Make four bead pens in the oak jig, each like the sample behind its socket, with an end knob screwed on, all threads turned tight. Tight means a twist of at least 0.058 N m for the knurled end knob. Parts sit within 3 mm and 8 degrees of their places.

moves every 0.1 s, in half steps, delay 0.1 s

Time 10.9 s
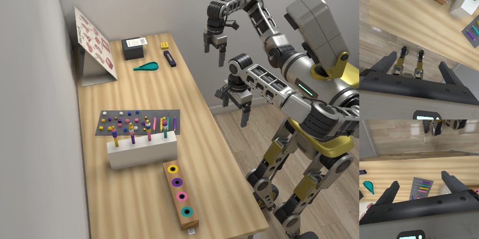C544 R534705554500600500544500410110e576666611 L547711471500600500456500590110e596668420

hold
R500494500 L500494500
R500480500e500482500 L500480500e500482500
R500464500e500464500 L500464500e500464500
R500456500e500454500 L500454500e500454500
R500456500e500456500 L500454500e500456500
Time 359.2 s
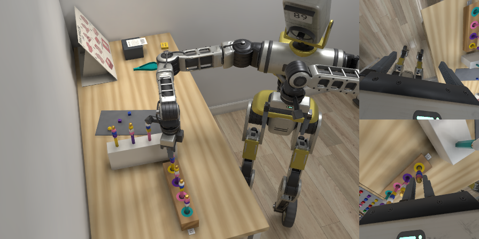C544 R490745455500600500501500600019e487693527 L582698440500600500404500528110e653655442

R500500500500388500500
R500500500500388500500
R500502500500386500500
R500500500498394500500
R500500500500434500500e500496502
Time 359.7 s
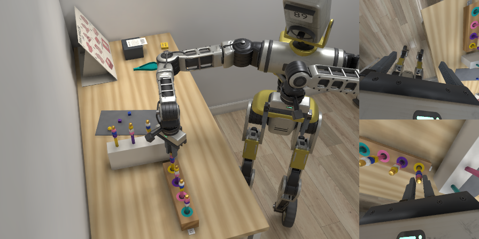C544 R490745455500600500414500552019e487693527 L582698440500600500404500528110e653655442

R500500500500476500500
hold
hold
R500500500500502500489
hold
hold
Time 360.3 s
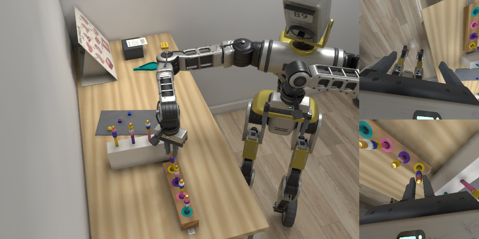C544 R490745455500600500409500542012e487692527 L582698440500600500404500528110e653655442

hold
R500500500500506500500
R500500500500546500500
R500500500500588500500
R500500500500608500500
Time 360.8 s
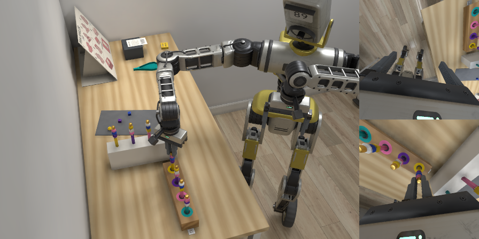C544 R490745455500600500416500555012e487692527 L582698440500600500404500528110e653655442

R500500500500612500500e500498502
R500500500500612500500
R500500500500612500500
R500500500500612500500
R500500500500612500500
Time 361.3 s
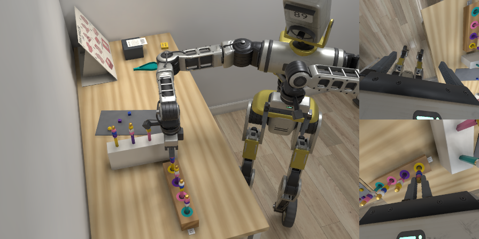C544 R490745455500600500504500600012e487692528 L582698440500600500404500528110e653655442

R500500500500612500500e500496502
R500500500500612500500
R500500500500612500500
R498500500500614500500
R498500500500614500500
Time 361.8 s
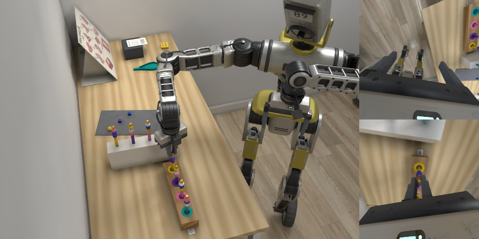C544 R490745455500600500593500537012e487693527 L582698440500600500404500528110e653655442

R500500500500612500500e499496496
R500500500500612500500
R500500500500612500500
R500500500500612500500
R500500500500612500500
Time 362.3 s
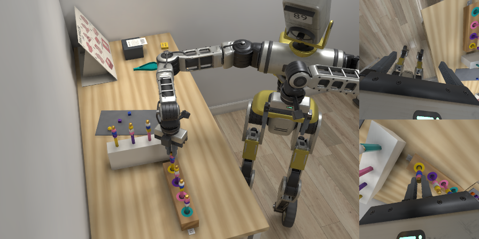C544 R490745455500600500578500438012e487693527 L582698440500600500404500527110e653655442

R500500500500614500500
R500500500502614500500e500496498
R500500500500612500500
R500500500500604500500
R500500500500566500500
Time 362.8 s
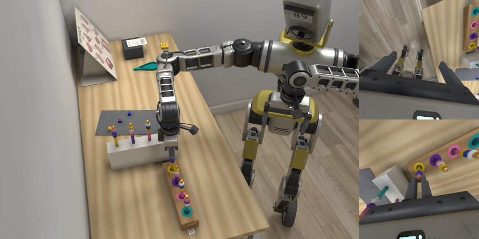C544 R490745455500600500495500400012e487693527 L582698440500600500404500528110e653655442

R500500500500524500500
hold
hold
R500500500500532500500
R500500500500558500500
